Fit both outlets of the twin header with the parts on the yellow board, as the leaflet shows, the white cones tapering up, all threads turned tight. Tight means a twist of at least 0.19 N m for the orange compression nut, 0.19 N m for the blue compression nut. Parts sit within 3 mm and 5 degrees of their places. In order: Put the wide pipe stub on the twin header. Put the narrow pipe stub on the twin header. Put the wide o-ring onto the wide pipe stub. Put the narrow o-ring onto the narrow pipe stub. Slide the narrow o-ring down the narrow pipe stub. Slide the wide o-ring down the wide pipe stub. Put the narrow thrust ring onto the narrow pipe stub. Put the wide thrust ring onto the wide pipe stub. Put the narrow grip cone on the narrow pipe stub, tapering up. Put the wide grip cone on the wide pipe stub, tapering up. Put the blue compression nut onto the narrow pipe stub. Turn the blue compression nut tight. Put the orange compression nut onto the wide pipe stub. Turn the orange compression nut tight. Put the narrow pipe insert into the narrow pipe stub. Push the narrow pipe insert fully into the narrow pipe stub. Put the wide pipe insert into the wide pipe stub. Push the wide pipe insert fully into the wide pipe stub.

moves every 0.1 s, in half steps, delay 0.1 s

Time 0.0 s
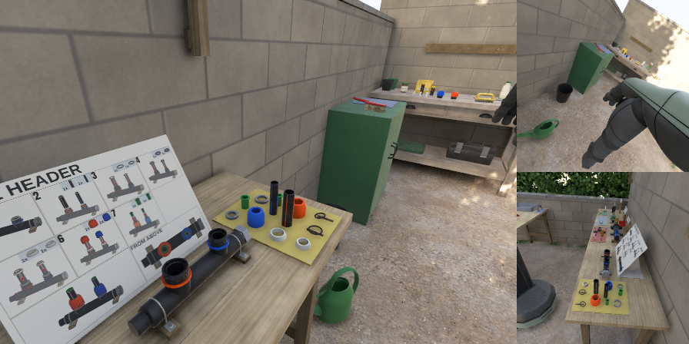C526 R645543398494598516541488590115t519487648i527625649m505626650r484626645e639564313

hold
R500494500
R500482500e500482500
R500466500e501466498
R498454499e499456502
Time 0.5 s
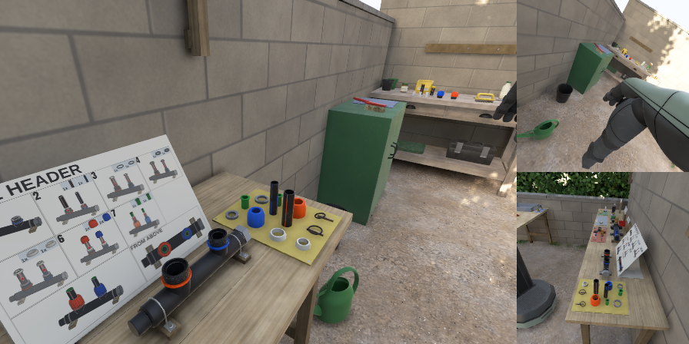C526 R645540398494598516541488590115t519487648i527625649m505626650r484626645e639562314

R500450497e501454506
R500452500e499456504
R500460500e500460500
R500464500e500462497
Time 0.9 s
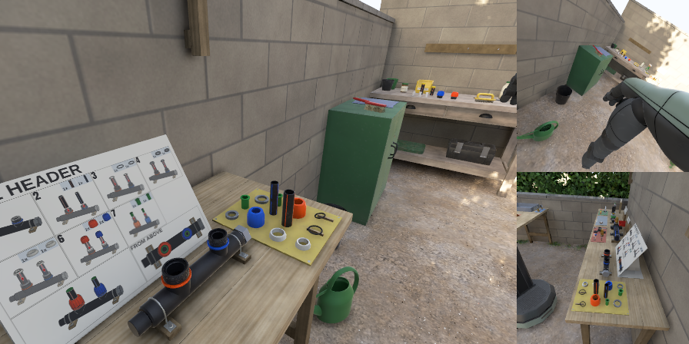C526 R645530398494598516541488590115t519487648i527625649m505626650r484626645e639552315

R500464500e500462497
R500472500e500468493
hold
hold
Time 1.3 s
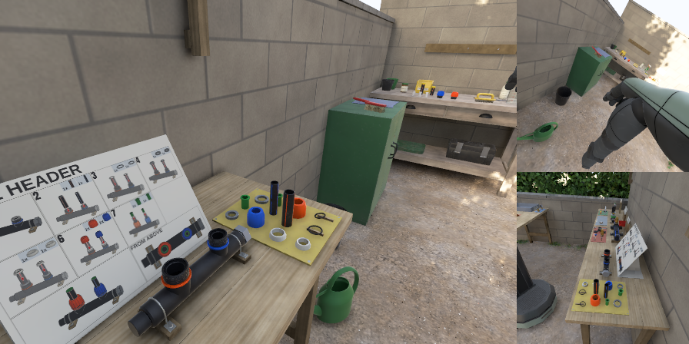C526 R645523398494598516541488590115t519487648i527625649m505626650r484626645e639544314

hold
hold
hold
hold
B506500505
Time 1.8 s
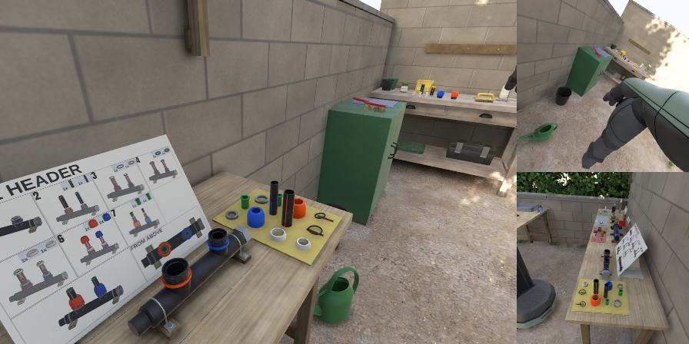C526 R645523398494598516541488590115t519487648i527625649m505626650r484626645e639544313

B517500515
B530501526
R490506510 B540501534
B547502539
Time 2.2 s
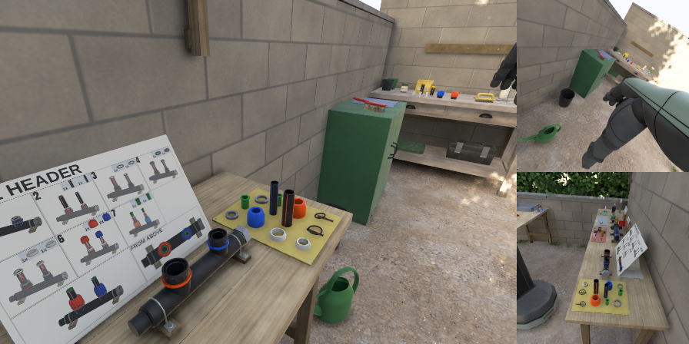C526 R635523402492598516537488592115t519487648i527625649m505626650r484626645e632544319

B552502545
B555502547
R498496496 B555502546
B551502544
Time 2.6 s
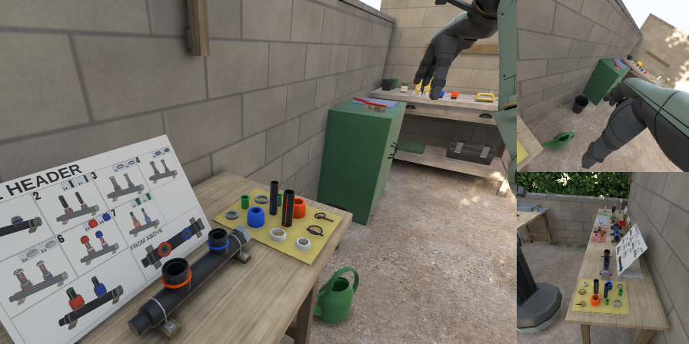C526 R598523420491598515525488596115t519487648i527625649m505626650r484626645e607544336

B545502539
B537501532
R506496495 B527501522
B515501513
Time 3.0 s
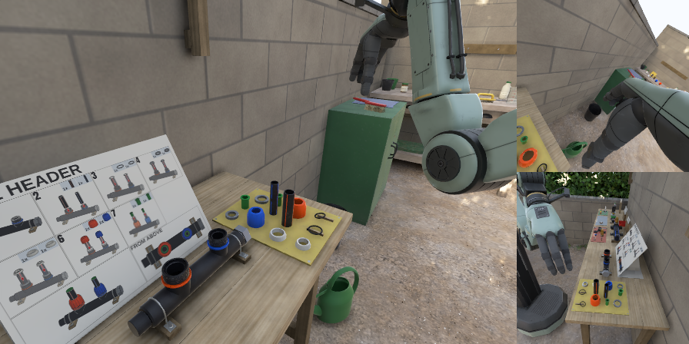C526 R563524430490599513513488598115t519487648i527625649m505626650r484626645e583544347

R509496496
R508496497
hold
R500500500
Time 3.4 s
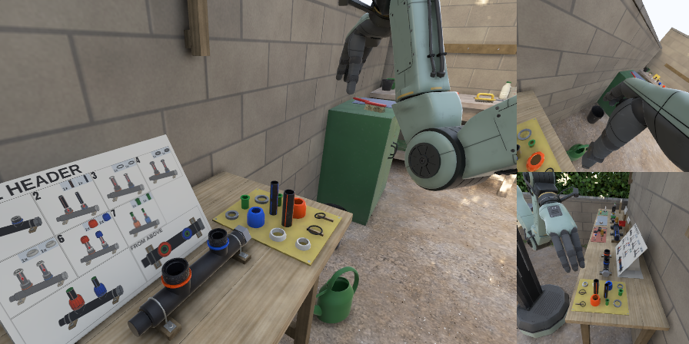C526 R558523431489599513511488599115t519487648i527625649m505626650r484626645e578544350

hold
hold
hold
hold
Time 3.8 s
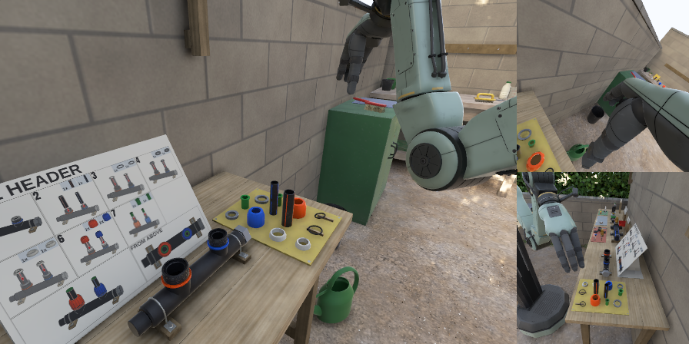C526 R558523431489598513511488599115t519487648i527625649m505626650r484626645e579544349

Rm500499500 B500500500
Ri498500500m500486501r500492501
Ri495500500m500449484r500462497
Ri493500499m502432456r502428468
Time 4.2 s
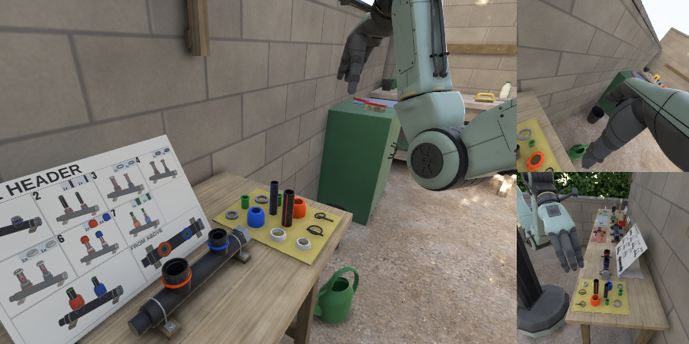C526 R558523431489598513511488599115t519487648i527625649m505623650r484625646e579544349

Rm503446447r502435444
Rm502476460r504464440
Rr502492463
Rm500498492
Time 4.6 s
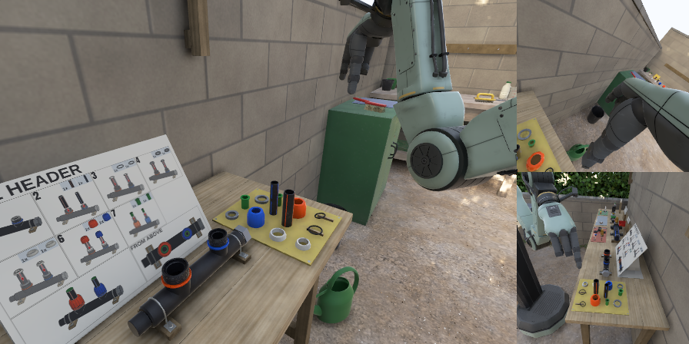C526 R558523431489598513511488599083t519487647i520625648m508553599r486549594e579544349

Rm500500494
hold
R499504498501502502500t500503501i499491502
R494518495501504504500t500506501i500487502
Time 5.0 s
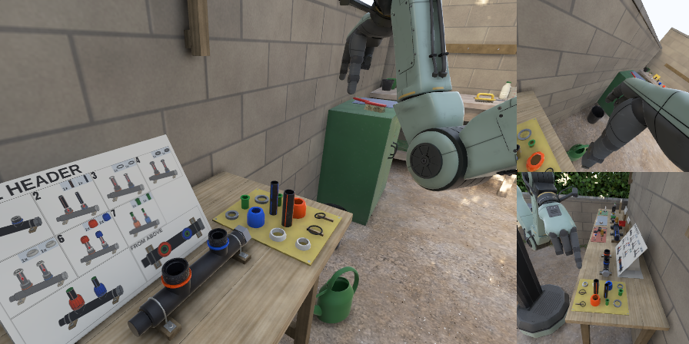C526 R558523431489598513511488599083t520487647i520625648m507552590r487549580e579544349

R486536491502508509500t500509501i500485501
R478558484504514515500t500510500i500488500
R474574475505518521500t500510500i500490500
R472584466508522524500t500511500i500490500
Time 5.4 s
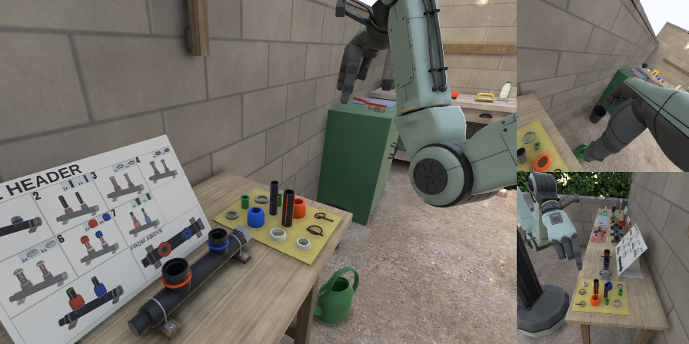C526 R555531429483597516518487598065t520496649i520609650m507552589r487549580e579550343

R472586459506522525500t500511500i500489500
R475586453507522527500t500511500i500495500
R479586448507522527500t500511500i500495500
R482582441506520528500t499500500i500498500
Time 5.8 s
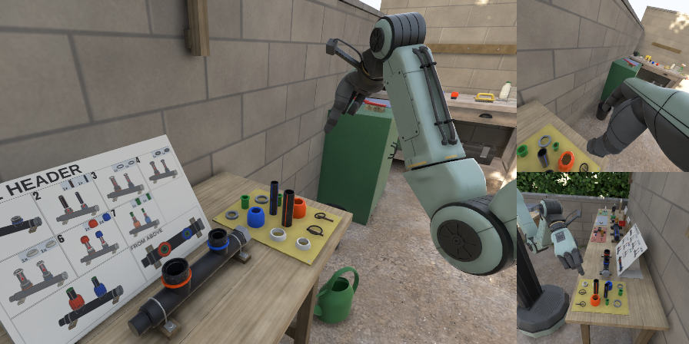C526 R548549421468591525536487592046t520509649i520597650m507552589r487549580e581565323

R486578438507520530500t500506500i501490499m501500498r500500498
R490574433507518530500t500501500i500498500m501500500r500500499
R495572429507516530500t500505500
R499570431506514528500t500503500i499500500m500500501r500500501
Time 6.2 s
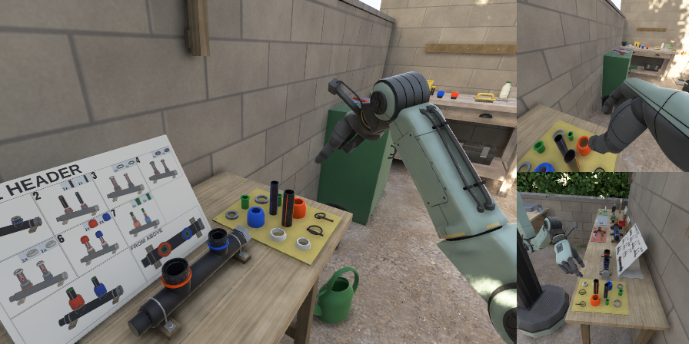C526 R544566408454581535552492585037t520515649i520590649m508552588r487549579e589575298

R501564444502510523500t501512499i501489499m500500498r500500498
R501550464501506514500t500501500i500501500m499500500r500500501
R500534483500502507500t500499500
R501518494
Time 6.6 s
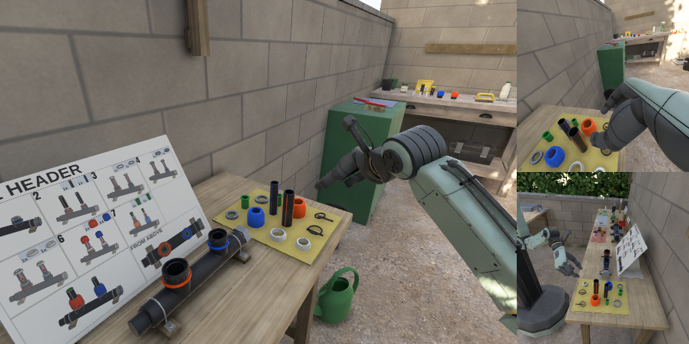C526 R544579396444571542559499580027t520523648i520586649m508552588r487549578e599577278

Rm500500501
hold
hold
R489508508t500503500i500498500
R474520519t500504500
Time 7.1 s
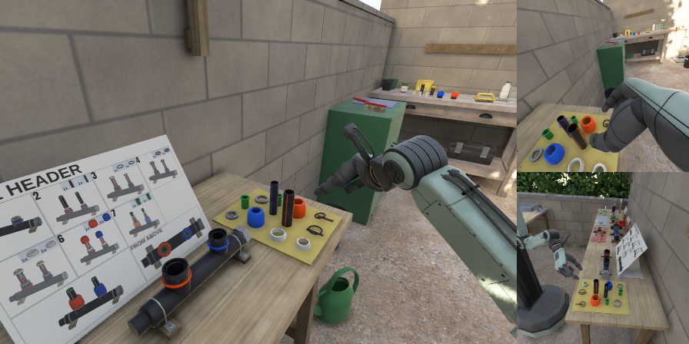C526 R544581395443571542559500580035t519519649i520593650m508552590r487549580e600577276

R458534531t501512499i501490499m500500497r500500497
R444544539t500502500i500498500m500501500r500499500
R441546541t500505499i500495499m501500500r500500499
R446542538t499496500i499503500m500500502r500500501
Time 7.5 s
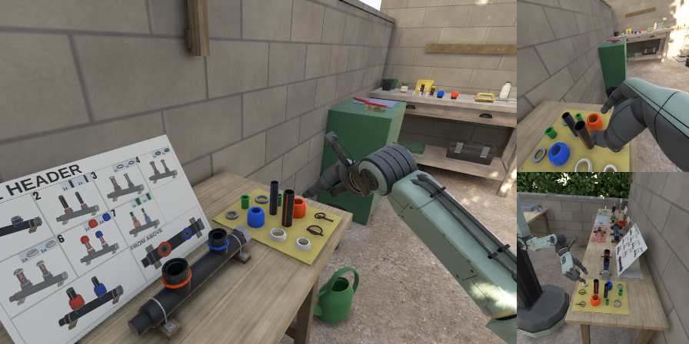C526 R536588402443571542559500580024t520527648i520587649m508552588r487548578e596577282

R459534528
R470524520r500500501
R481516511i500501501
R489510508
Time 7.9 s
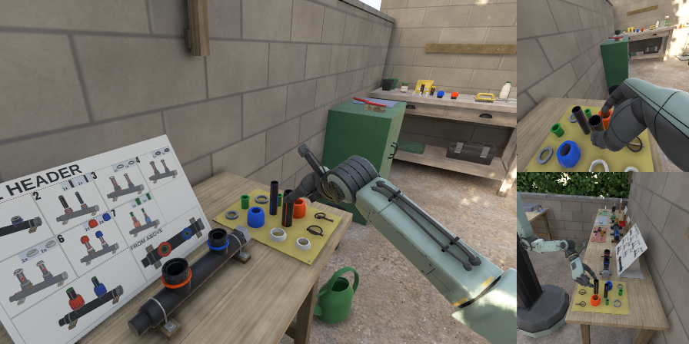C526 R526596408443571542559500580029t519523648i520589649m508552590r487548579e591576289

R495506504
hold
hold
Rt500502501i499497500
Rt500505501i500494500
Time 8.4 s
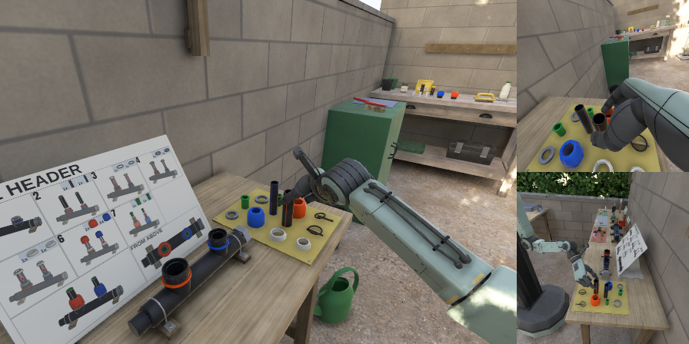C526 R524598409443571542559500580030t519523648i520590650m508552590r487548580e590576290

Rt500505500
Rt500506500i500494500
Rt500505500i500494500
Rt500504500i500494500
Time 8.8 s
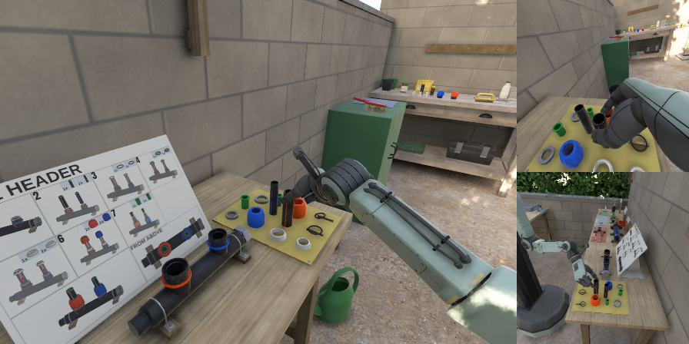C526 R524598409443571542559500580021t519529649i520584650m508552590r487548580e590576290

Rt500505500i501493500
Rt500505500i501493500
Rt500503499i500496499
Rt501508497i501491497m500500498r500500498
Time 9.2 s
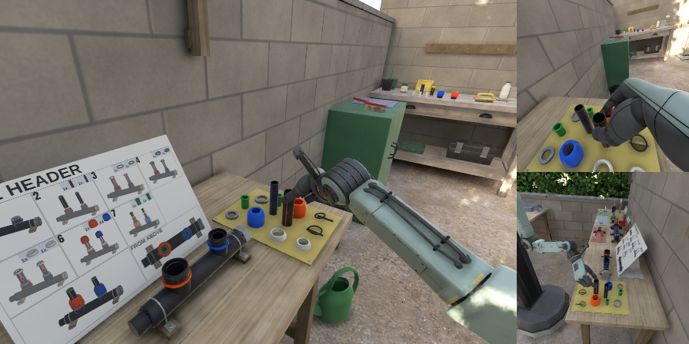C526 R524598409443571542559500580015t519531649i521579651m508552590r487548580e590576290

Rt501514496i502486496m500500496r500500496
Rt501517496i502485496
Rm500500496r500500496
R500492500m500500496r500500497
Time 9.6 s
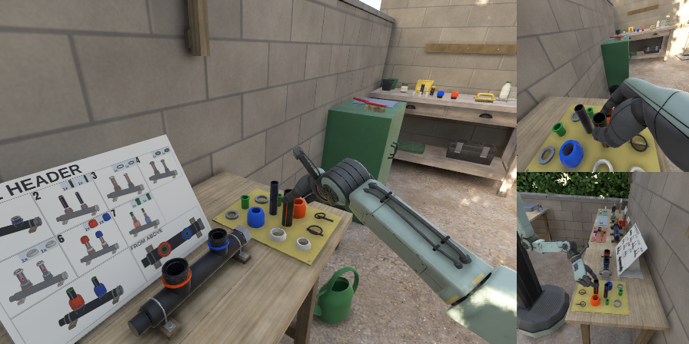C526 R524598409443571542559500580014t519532648i520577650m508552586r487548576e590576290

R500484500500498500500m500500496r500500497
R498474497t502515496m500500496r500500497
R492466493500496500500
R477452482500492500500m500500496r500501497
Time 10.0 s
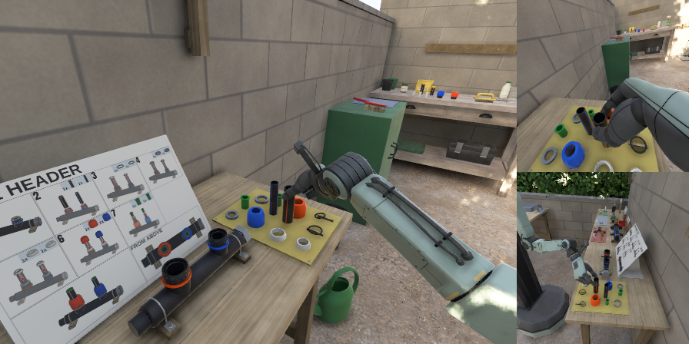C526 R524593409443571541559500581014t519533649i520578650m508553581r487548572e590576290

R463444467500488500500
R446442450500484500500i502485495m500500497r500501497
R434444442500480500500m500501497r500501498
R426452438500476500500
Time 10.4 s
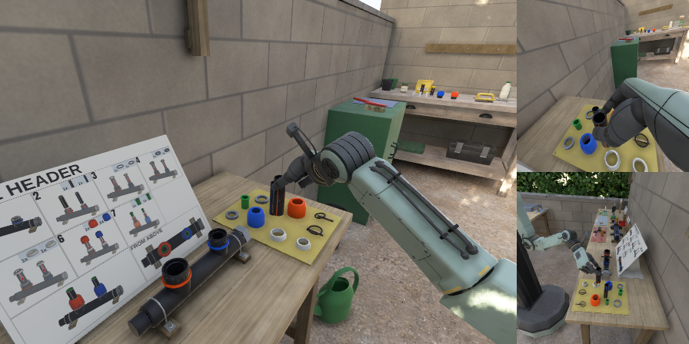C526 R514582400439571536550500586014t519533648i520578650m508553578r487550569e589576291

R424460434500474500500r499502499
R423466433500474500500
R422470431498472501500
R420474430498472501500
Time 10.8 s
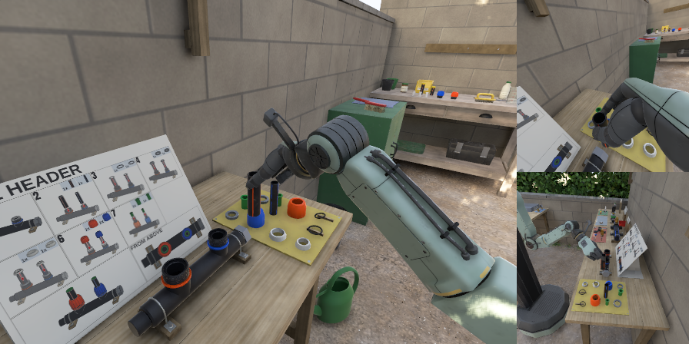C526 R498573385434571524533499594014t519533648i521578650m508554576r486552568e585575290

R420478430500474500500
R419482428498474501500
R419486431500476503500
R423490433501480502500
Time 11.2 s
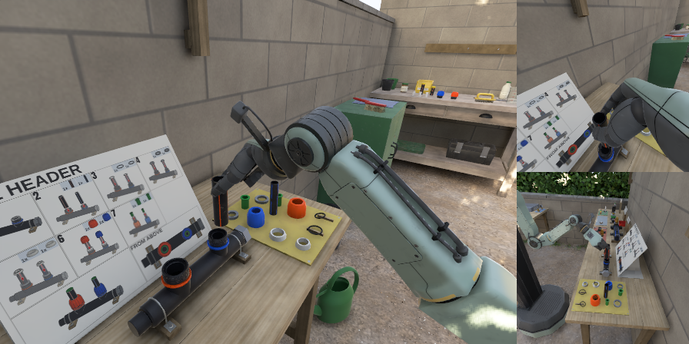C526 R480568369430571510515500599014t519533648i521577650m508554576r486552568e580575290

R428494436500484500500
R444496452498488501500
R463498467498492501500
R484500485
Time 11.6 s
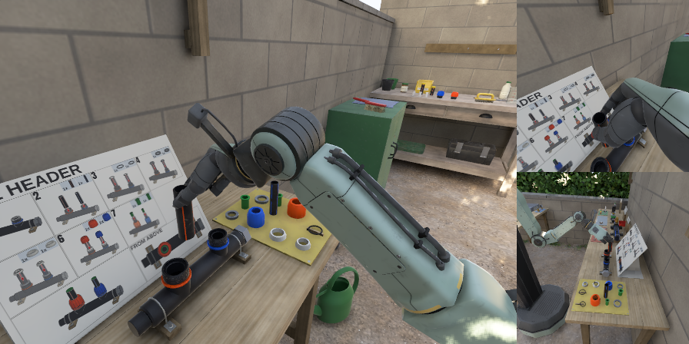C526 R466567356430571503504499600014t519533648i521577650m508554576r486552568e574573290

hold
hold
hold
R498504484
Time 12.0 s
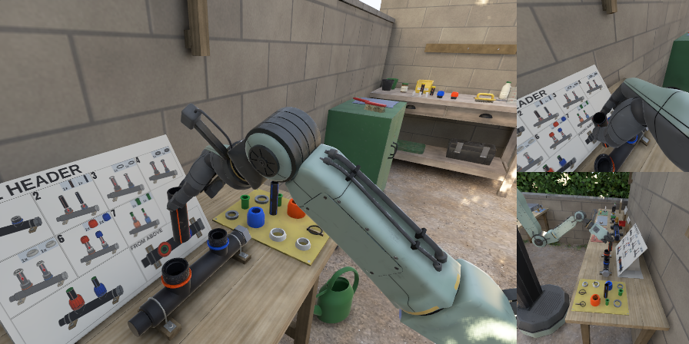C526 R464567355429571502503500600014t519533648i521577650m508554576r486552568e573573290

R498508467
R497516452
R496522448
R497526465
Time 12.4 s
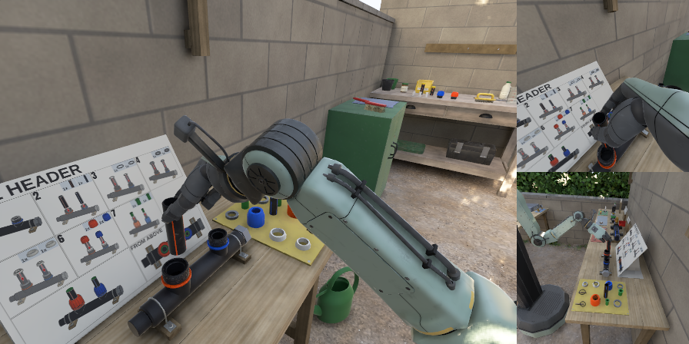C526 R464570347429571503503500600014t519533648i521577650m508554576r486552568e575574287

R498528484
R499528496
R500526500
R503528500
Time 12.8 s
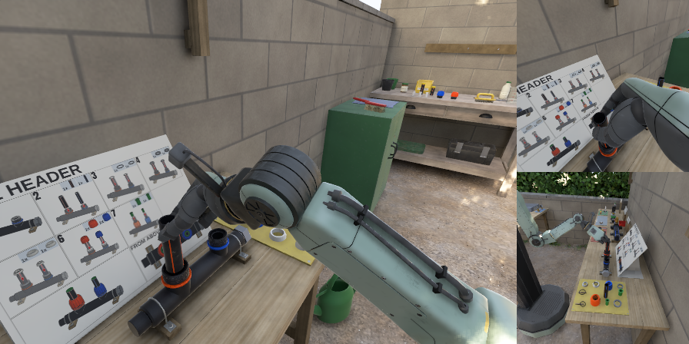C526 R463576344429571502503500600014t519533648i521577650m508554576r486552568e579575285

R503532500
R500528500t503516496i502485496
R500520500
R500510500
